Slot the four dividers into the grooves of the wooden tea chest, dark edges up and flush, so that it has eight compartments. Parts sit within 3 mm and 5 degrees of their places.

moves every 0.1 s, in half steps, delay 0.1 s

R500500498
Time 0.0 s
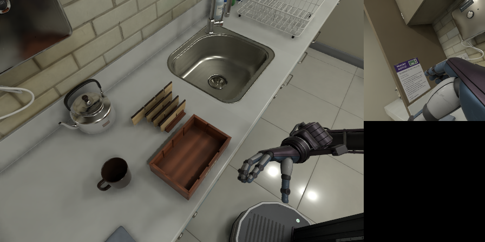C556 R548607276459519411414460531081t513490603i518589604m503590605r489590602l476588586e619662332

hold
Ri501500500r500491501l500498501
Rm501500500r500464495l502480506
R500500496i502500500m502500500r502447473l505455497
Rr502458456l506449473
Rr502481463l503469461
Rl501490471
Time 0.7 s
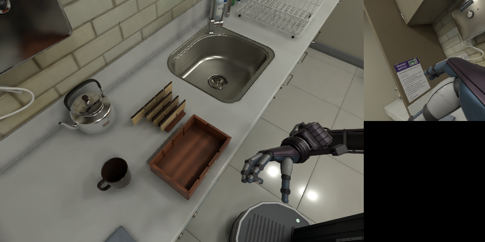C556 R548607276459519411414460531081t513490603i520589604m505590605r491534568l482535573e619662332

Rl501500489
Rr500501496l501500495
R500496498r500500498l501500498
R500488498r500500498l500500498e500488500
R500476496r500500499e500476500
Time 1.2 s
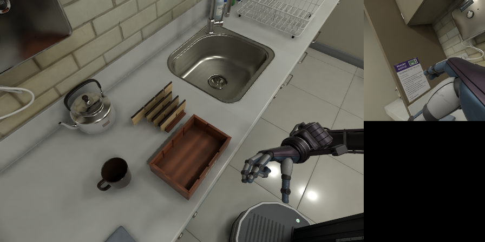C556 R548606276459519411414460531081t513489603i520589604m505590605r492533556l482532551e619661332

R500466496e502464500
R500458496l500501499e498458500
R500448498e492454500
R500448498e492452500
R500454496e498454500
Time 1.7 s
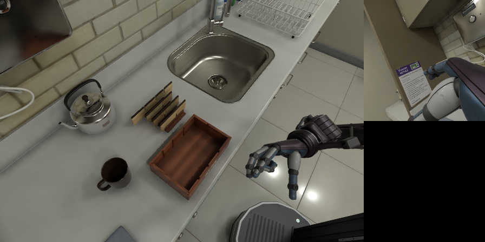C556 R549595276459519411414460531081t513489603i520589604m505590605r492534555l482533550e618650332

R500454496e498454500
R500456498e500458500
R500456498e500458500
R500456496e500456500
R500456496e500456500
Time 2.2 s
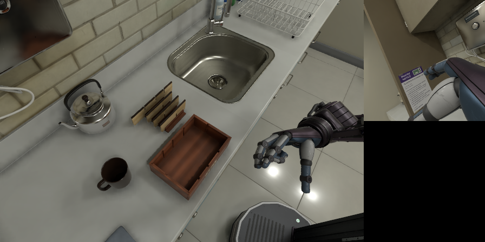C556 R548584276459519411414460531081t513489603i520589604m505590605r492534555l482533550e618639333

R500458496e502458500
R500458498e502458500
R500458498e500456500
R498458498e500458500
R498460496e500458500
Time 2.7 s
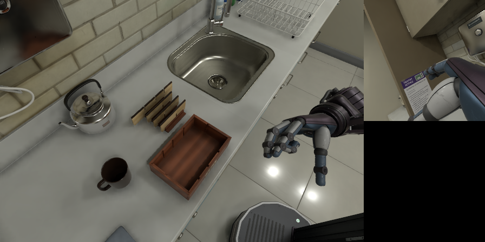C556 R549574276459519411414460531081t513489603i520589604m505590605r492534555l482533550e618630333

R500458496e500458500
R500460496e502460500
R500458496e500458498
R500458496e502458498
R500464498e508460500
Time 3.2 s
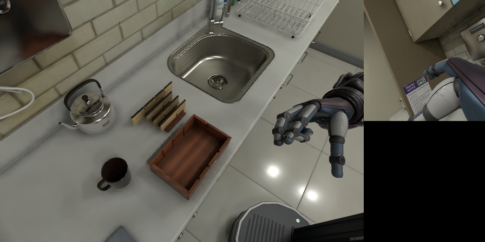C556 R548562276459519411414460531081t513489603i520589604m505590605r492534555l482533550e618617332

R500474498e512468501
R500486496e508482500
Re502494500
hold
hold
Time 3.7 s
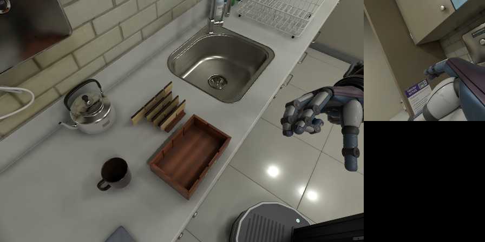C556 R548557276459519411414460531081t513489603i520589604m505590605r492534555l482533550e620613332

R500498498
hold
B501499502
B506495512
B515489528
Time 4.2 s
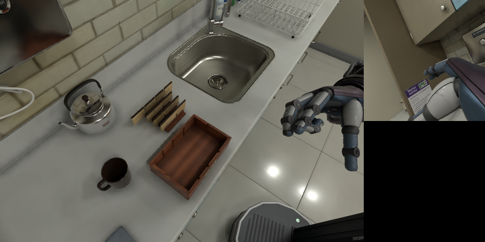C556 R548557275460519410414459530081t513489603i520589604m505590605r492534555l482533550e618613333

B524482545
B529478555
B531477559
B529479554
B523483543
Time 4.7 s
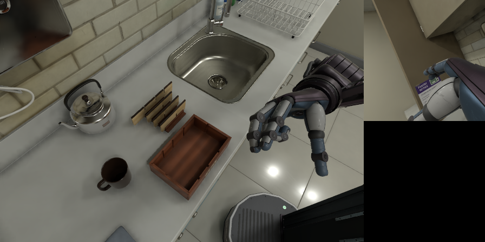C556 R536557272477519405410460514081t513489603i520589604m505590605r492534555l482533550e598612340

B514490527
B506495512
B506492515
B513484531
B520476548
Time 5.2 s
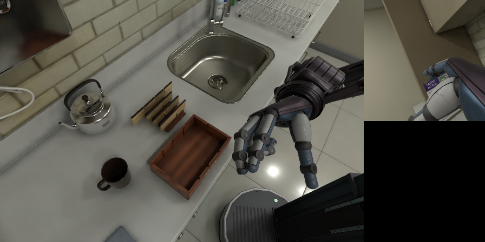C556 R532557265488520403409459503081t513489603i520589604m505590605r492534555l482533550e581613343

B525471557
B526471559
B524473554
B518480541
B509489522
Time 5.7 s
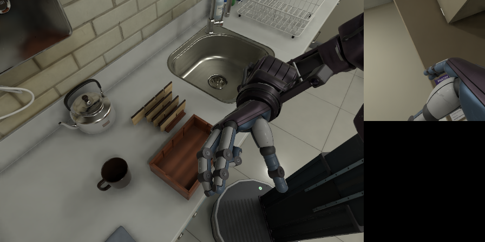C556 R521558262508519402410460485081t513489603i520589604m505590605r492534555l482533550e557613345

hold
hold
hold
hold
hold
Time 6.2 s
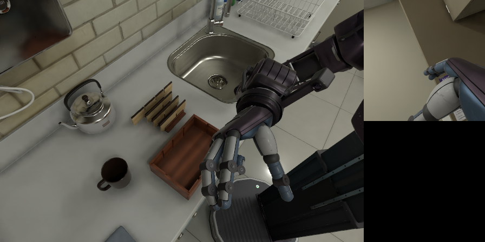C556 R523557261509519402410460484081t513489603i520589604m505590605r492534555l482533550e556612345

hold
hold
hold
R497512514506504500500t500505501i500493501m500494500
R488526533512510499500t500512501i500485501m500488500
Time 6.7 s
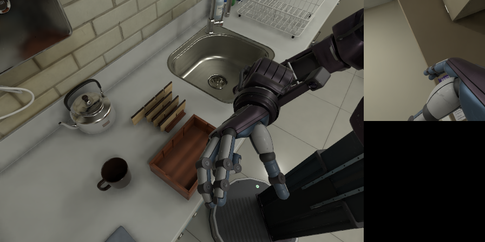C556 R522558262508520402410460485081t513491604i520587605m505588605r492534555l482533550e556612347

R479542557518516497500t500513501m500488500
R474554573524520497500t500512500i500489500m500488500
R469564587530524496500t500512500i500489500m500488500
R465570590532526494500t500512500i500488500m500488500
R463576594532526494500t500512500i500488500m500488500
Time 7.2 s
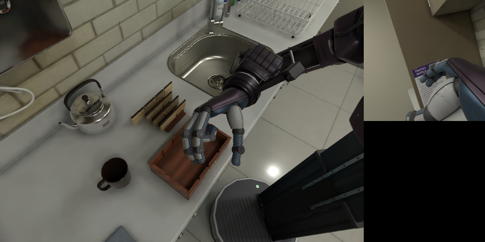C556 R514573282491541409406466493044t513511605i520566606m505568605r492534555l482533550e565610366

R463576594534526492500t500511500m500488500
R463574594533528490500t500509500i500494500m500495500
R461574594533528490500t500503500i500496500m500495500
R461576594533528488500t500503500
R461576594533528486500t500504499i500497499m500496499
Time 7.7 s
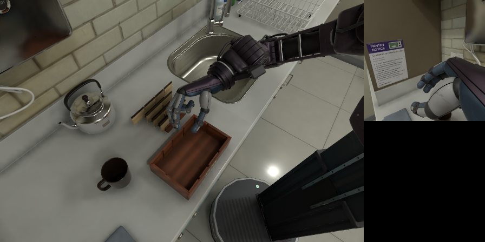C556 R505592305478564426404474506023t513521605i520556606m505557605r492534555l482533550e574605380

R459576594531528486500t500500499i500499500m500499500
R459576594531528486500t500501500
R459576594531528484500i500501500
R459576596531528482500e499482516
R459576594529528481500
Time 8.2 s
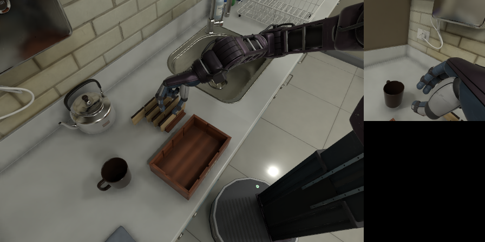C556 R494614334474586455405484526019t513524604i520555605m505555605r492534555l482533550e579599388

R459574594529528479500
R459576592527528479500
R457576592527528479500
R457576592525526477500
R457576594525526477500
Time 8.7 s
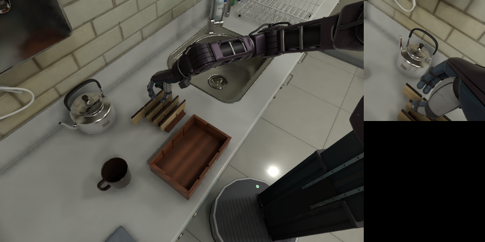C556 R483635361484597482411494546019t513524604i520555605m505555605r492534555l482533550e573599386

R459572588523526477500
R464564576521524479500
R473548559515518485500
R480534541511512489500
R489518519506506494500
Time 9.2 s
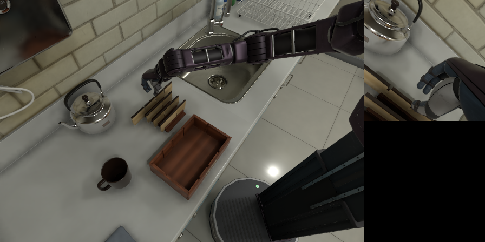C556 R476650380500600498421501561019t513524604i520555605m505555605r492534555l482533550e562600378

hold
hold
hold
hold
hold
R502498496
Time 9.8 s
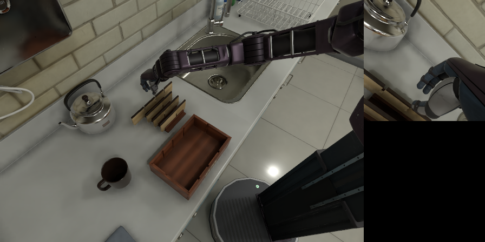C556 R475651381500600500421500561019t513524604i520555605m505555605r492534555l482533550e561600377

hold
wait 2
R500510498
R500526500
R500540498
R500548498
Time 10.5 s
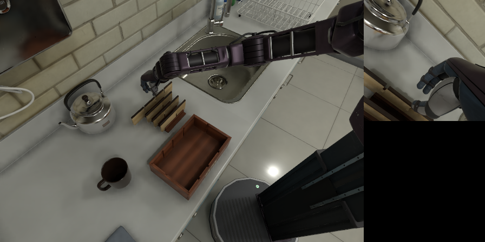C556 R475654381500600500421501561019t513524604i520555605m505555605r492534555l482533550e561601375

R502548498
R502544498
R502534498
R502526498t500505500i500496500m500495500
R502512498
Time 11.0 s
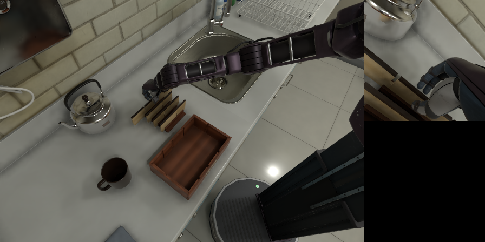C556 R475666381500600500421501561019t513524604i520555605m505555605r492534555l482533550e559603371

Rt500505500i500496500m500494500
Rt500505500i500495500m500494500
Rt500504500m500494500
Rt500505500i500495500m500494500
Rt499500500i500495500m500499499
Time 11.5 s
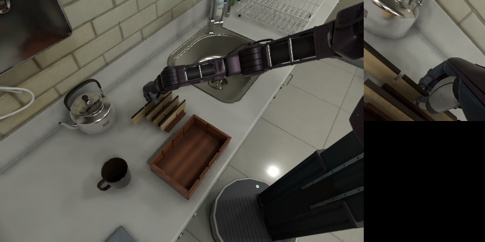C556 R475667381500600500421500561004t513531605i520548605m505546606r492534555l482533550e559604370

Ri500495500
Rt500505498i500499499m500496498
Rt501511496i499498498m500494498r500500498l500500499
Rt501511497i499499499l500500498
R502492498t501509497i499498499r500500497
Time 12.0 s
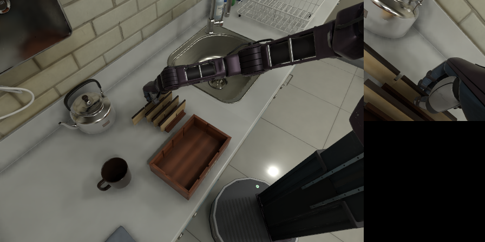C556 R475667381500600500421500561002t513531604i520546605m506545605r492534554l482533549e559604370

R502482498t501508498l501500498
R500464498r500500498l501501498
R500450498e505484526
R502438500r500501498l500500498
R504436498500498500500
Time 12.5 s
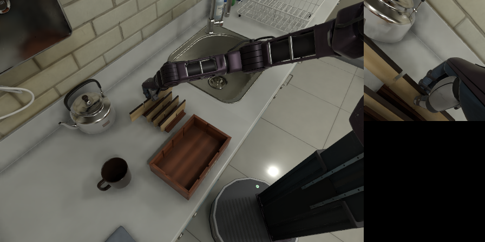C556 R475660381500600500421500561002t513532605i520546605m506545606r492534551l482534546e560602373

R509438488498484496500
R513446477496466494500
R522466465495444488500r500501499l500501499
R530484454493424484500
R537494444495408480500
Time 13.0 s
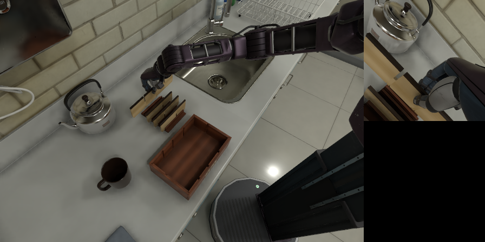C556 R477647377505600498410505542002t513532605i520546605m506545606r492535550l482534545e563597382

R541496438499402480500
R542496434501398484500
R544496432503394486500
R544498432503394490500
R546500432502396494500
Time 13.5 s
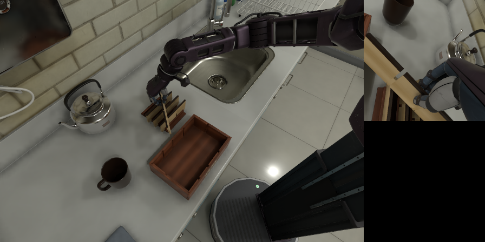C556 R489646360518598512415521451002t513532605i520546605m506545606r492535549l482535544e563590387

R546500434498396500500
R548502434494396502500
R548502434490394501500m499494497e479492489
R546504434488396501500e464474492
R545506438484396499500e453464487
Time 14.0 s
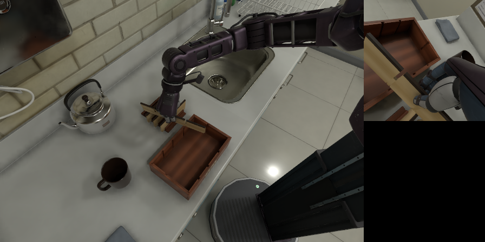C556 R500646344502598519488519402001t513532605i520546605m506544605r492535549l482535544e558588385

R545508440480398495500e445468475
R541506442478404491500e442472463
R535506448481412489500e440476453
R526504459485430489500e446478453
R520502469490450491500e460482462
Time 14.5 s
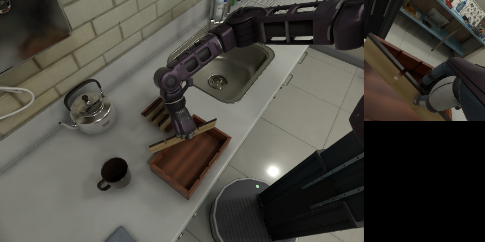C556 R510648330498600501566502425001t513532605i520546605m506544605r492535549l482535544e544581376

R511502483496474496500e475488477
Re487492489
R502500500
Rt499508497
R502500498
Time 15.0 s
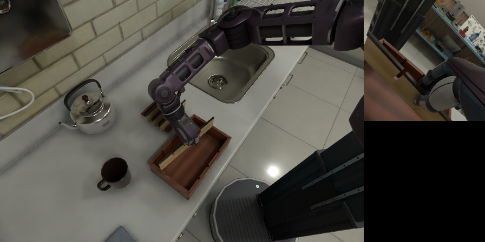C556 R512649327501600498577497437001t513532605i520546605m506544605r492535549l482535544e541579374

hold
hold
R502500498500494500500
R504502498500488502500e492494494
R504502498500484504500
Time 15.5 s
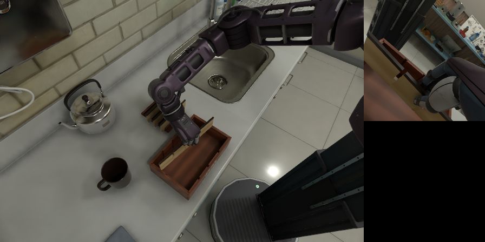C556 R512649327502600498579497439001t513532605i520546605m506544605r492535549l482535544e540579373

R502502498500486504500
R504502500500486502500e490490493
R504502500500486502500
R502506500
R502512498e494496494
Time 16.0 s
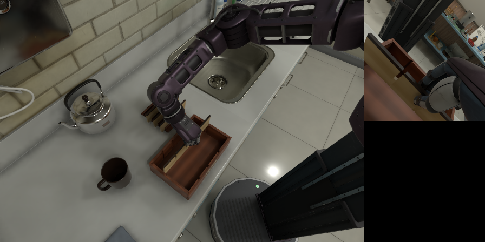C556 R512650327499600497586499448001t513532605i520546605m506544605r492535549l482535544e538577371

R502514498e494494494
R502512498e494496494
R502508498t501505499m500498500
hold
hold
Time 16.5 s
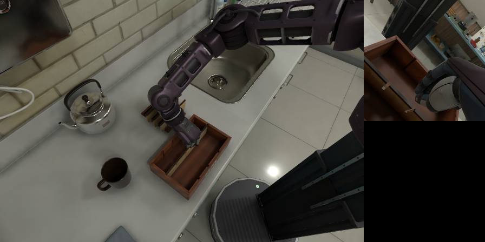C556 R512653327499600497586499449000t513536604i519544604m505542605r492535549l482535544e537577370

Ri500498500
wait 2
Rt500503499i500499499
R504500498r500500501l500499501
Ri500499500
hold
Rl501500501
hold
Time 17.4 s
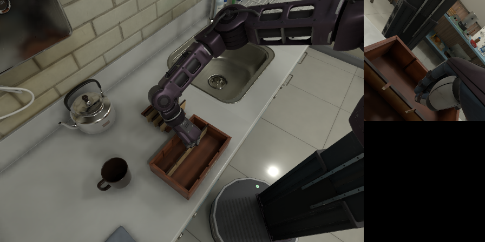C556 R512653327499600497586499449000t513536604i520544605m506542605r492535550l482534546e537577370

hold
R502494500t500502499i499500499m500499499r500499501
R502492500502502502500t500496500i500504500m500505500r500500502l500500501e500488506
R498492506502514504500t499490500i501509500m500511500r500500503l500499502e501480514
R491494514504532506500t499489501i500510501m500512501l500498503e509482526
R485496523508554508500m500508500l500499502e524488543
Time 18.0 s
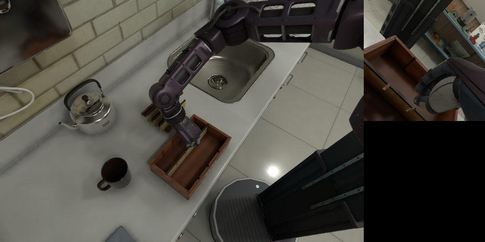C556 R511652329497600499580502440012t512528604i520552605m506551605r492535553l482533548e538574373

R480496533513572511500r500500502
R476496539515584511500i500501500l500501501
R472496541516592509500
R470498542516596507500r500499501
R468498542514596503500e519476529
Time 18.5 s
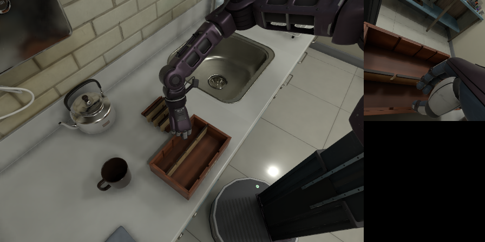C556 R504652340495598517517518403019t512524605i520555606m506555605r492535555l482533550e546570385

R468498544510596501500
R468498546508598498500
R468500546504598498500
R468502546502596498500
R467502548498596502500
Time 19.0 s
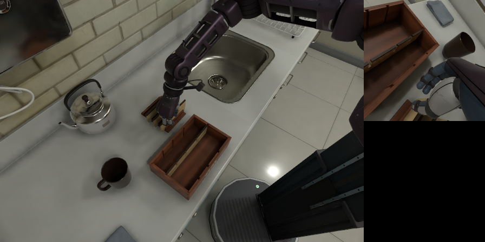C556 R496652352514597519439524425019t512524605i520555606m506555605r492534556l482533550e549566389

R469504548496598506500e509492511
R471504549496598508500
R471506549495598512500
R471506549497598516500
R473506549501596518500
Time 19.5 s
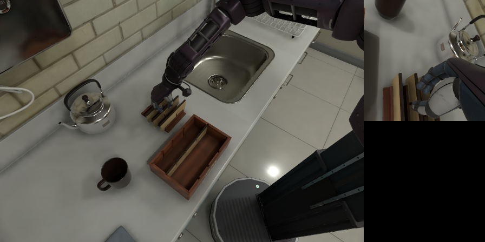C556 R489653363517599502402517489019t512524605i520555606m506555605r492534556l482533550e551566391

R474506545503590520500
R476508539507582518500
R482506529507566514500
R489504519507548510500e485514481
R495502510504526506500
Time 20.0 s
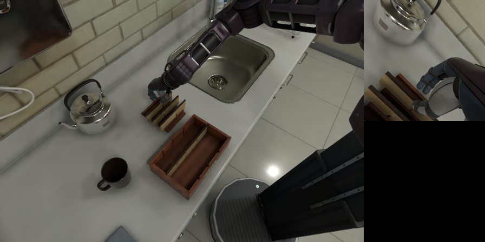C556 R482655374501600499419501558019t512524605i520555606m506555605r492534556l482533550e551574388

hold
hold
hold
R502504498
R500512498
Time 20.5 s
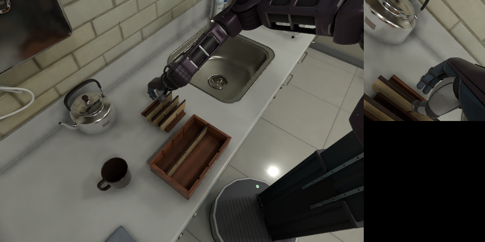C556 R482655375500600499421500562019t512524605i520555606m506555605r492534556l482533550e550574388

R500518498
R502524498
R502532498
R502538498502500500500
R502534498
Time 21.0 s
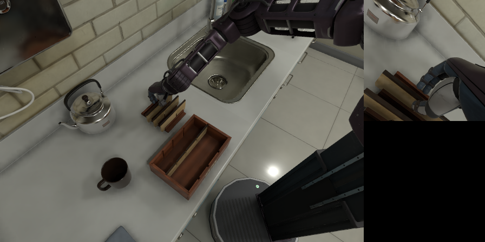C556 R481663375500600500421500562019t512524605i520555606m506555605r492534556l482533550e549578384

R502526496t500506500i500494500m500496501
R502514498
Rt500506500i500494500m500495500
Rt500506500i500494500m500494500
Rt500506500i500494500m500494500
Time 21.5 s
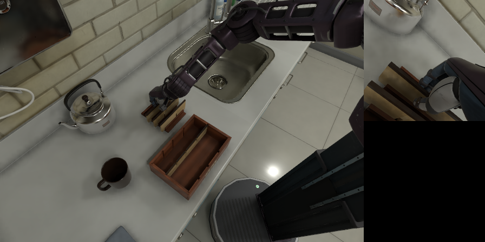C556 R482667375500600500421500562005t512531605i520548606m506549606r492534556l482533550e549581382

Rt500506500i500494500m500494500
Rt501504499i499497499m500498499
Rt501509497i499496498m499497498r500500498l500500499
R502498498t501510496l501500498
R502490498t501511496i499493498m499495498r500500497
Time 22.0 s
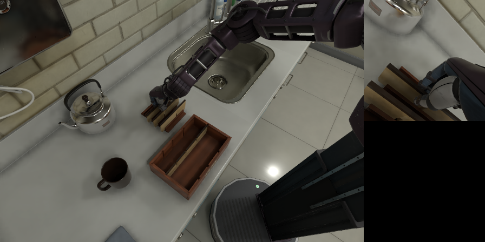C556 R482667375500600500421500562002t512532605i521546606m505546606r492534554l482533549e549581382

R502480500t501510497m500494498l501500498
R502466498r500500498l500500498
R502452498
R502440498m499496498r500500498l500500498
R502436496500498500500e507460524
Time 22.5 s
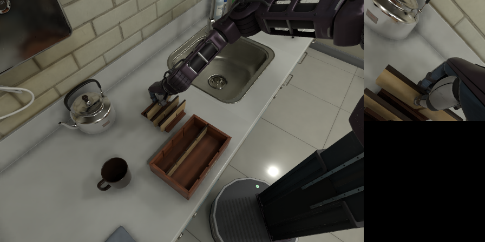C556 R481657375500600500421500562001t512532605i521544606m506546606r492534551l482533546e550576387

R509438478498488500500
R516446459500474498500i498495498r500501499l500501499
R526466433500456498500
R533484414500442498500
R540494396498430498500r499501499
